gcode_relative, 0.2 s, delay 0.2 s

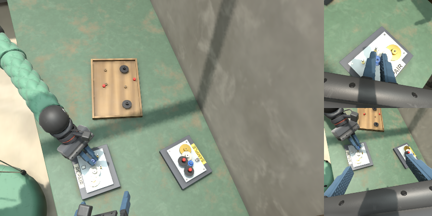R 501 -382 322, 49 56 -67, 87 -30 39, 110. L 537 -200 90, 29 -60 -74, -91 -42 0, 10. Camera 461 -499 1143, 34 31 -89, 85 -50 15

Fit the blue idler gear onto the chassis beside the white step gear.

T2 G91 G1 X0.2 Y0.1 Z-5.6 A0.0 B0.0 C0.0 S0.0
